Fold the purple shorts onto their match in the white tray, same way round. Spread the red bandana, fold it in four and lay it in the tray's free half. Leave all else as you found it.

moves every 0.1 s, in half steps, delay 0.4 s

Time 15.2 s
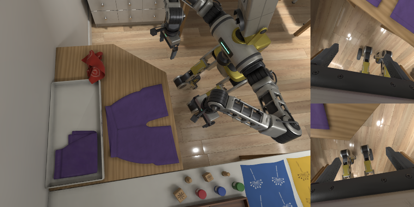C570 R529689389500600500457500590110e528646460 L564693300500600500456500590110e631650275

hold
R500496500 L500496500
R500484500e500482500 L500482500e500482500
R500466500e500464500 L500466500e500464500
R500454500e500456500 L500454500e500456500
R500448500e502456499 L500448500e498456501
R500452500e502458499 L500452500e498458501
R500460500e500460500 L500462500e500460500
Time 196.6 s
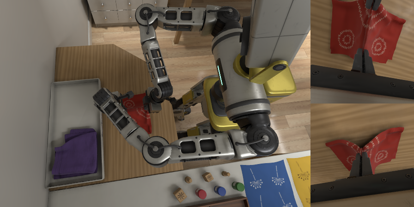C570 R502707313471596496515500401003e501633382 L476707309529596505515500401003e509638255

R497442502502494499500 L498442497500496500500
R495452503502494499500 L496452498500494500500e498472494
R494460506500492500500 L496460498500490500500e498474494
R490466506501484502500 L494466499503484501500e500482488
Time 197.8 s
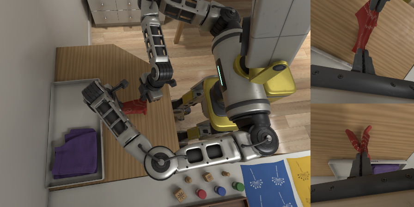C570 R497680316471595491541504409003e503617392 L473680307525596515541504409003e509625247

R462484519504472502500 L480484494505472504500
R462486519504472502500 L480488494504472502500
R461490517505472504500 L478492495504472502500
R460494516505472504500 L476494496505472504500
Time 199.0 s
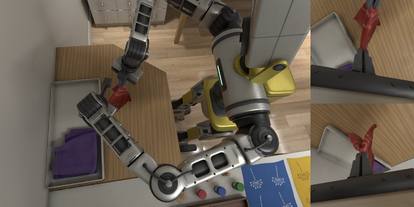C570 R473672327468593483584519450003e508614406 L460672305498594533584520449003e513622236

R453500511505480518500 L470500505505480518500
R450498510506480520500 L470498505505480518500
R450498510506480520500 L470496505506480520500
R450498508505480518500 L468498506506480520500
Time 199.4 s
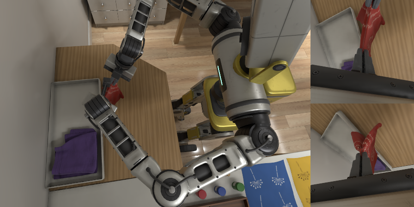C570 R465672330460590482587532463003e509615408 L455672305482592535587532462003e514621233

R449498506505480518500 L468498506505478518500
R448498507505478518500 L467498504506478517500e495496510
R449498506505478518500 L464498504507480519500
R448498504506480520500 L463498502506480520500
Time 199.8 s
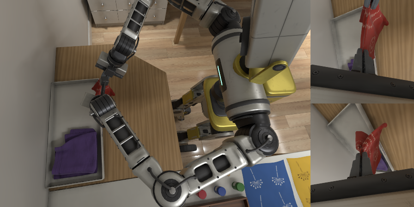C570 R452672332449583477586547479003e510615410 L448672307462586534586547479003e514621232

R449500501506482520500 L463500502505480518500
R446500501503486519500 L460498500503484519500
R445498499501488521500 L457500499501488521500
R442502499499492522500 L452502499499492522500
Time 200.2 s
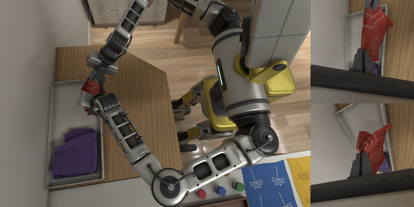C570 R441671334442576471581559495003e510617410 L440671308445578531580559494003e514621233

R441504500498496523500 L448504500498494523500
R439508501497496521500 L442508499498496523500
R440510498497496521500 L440510498498496523500e491522531
R440512495498496523500e489526471 L441512497498494523500e490524537
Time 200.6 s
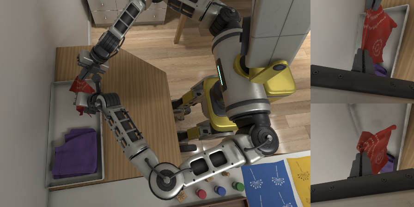C570 R429671334435568466571570505003e509620408 L432671308431568525571570505003e512624237

R443512496498496523500 L443512496498494523500
R445514495498496520500 L446516494498496520500
R449522494498498515500 L451520493498498515500
R456522494499500513500 L456522494499500513500
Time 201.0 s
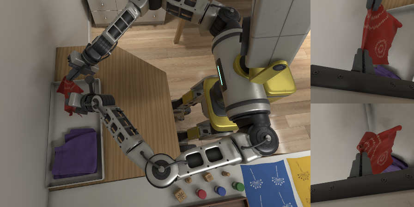C570 R416673333426556463559581506003e506626404 L419673308420556521558581506003e510629243

R465524496498500511500 L464524495499500510500
R473520498498500508500 L473520495500500507500
R482514497500502507500 L482514497500500507500
R492506498 L492508498
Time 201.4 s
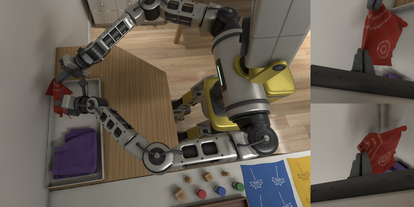C570 R404676332420545460546588506003e504633396 L407676307412545518546589506003e509635251

R497502499500500500500
hold
hold
hold
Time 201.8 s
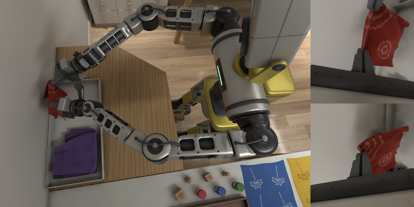C570 R398681331417539460540591505003e503639389 L401681306410539518541591505003e509640258

hold
hold
hold
hold
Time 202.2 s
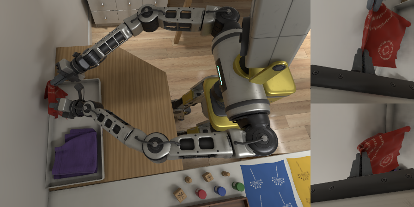C570 R398681331417539460540591505003e503639388 L401681306410539518540591505003e510641259

hold
hold
hold
hold
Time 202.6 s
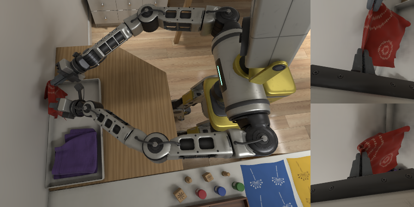C570 R398681331417539460541591505003e503639388 L401681306410539518540591505003e510641259

hold
hold
hold
L500498500
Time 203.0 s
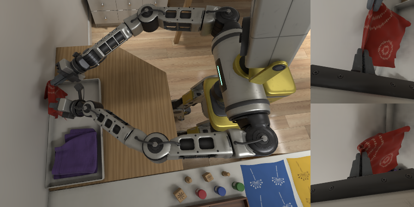C570 R398681331417539460541591505003e503639388 L401681306410539518540591505003e510641259

R500498500e499502506 Le497502495
Re498504508 Le496506490
Re498506508 Le496510490
Re498506508 Le496512490
Re498508508 Le498514489
